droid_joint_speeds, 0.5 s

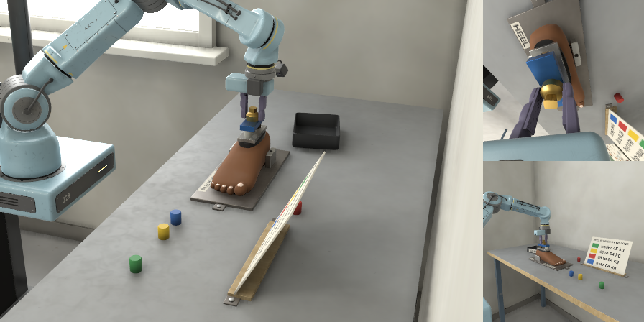R joints -41 46 -57 81 14 88 49, 625 96 133, 0 0 -100, 100 -6 0, 30. Torso joints 430. Camera 1025 -1303 667, -27 87 -41, 95 31 2

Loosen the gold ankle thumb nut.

[0.22, -0.23, 0.60, 0.04, -0.36, -0.25, -1.54, 1.00, 0.001]
